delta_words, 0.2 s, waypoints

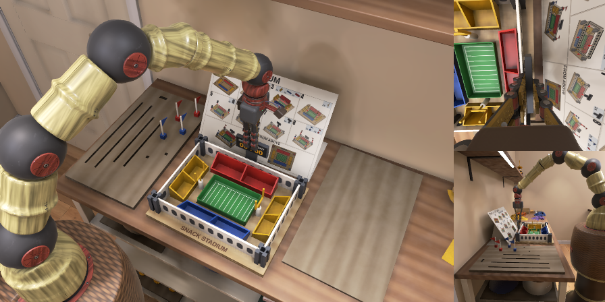R 67 933 828, 0 100 0, 49 0 87, 11. Base. Camera 1085, -1 76 65, 100 1 0

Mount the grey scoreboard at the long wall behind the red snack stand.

R right 1 down 4 near 1 cw 1 close 11
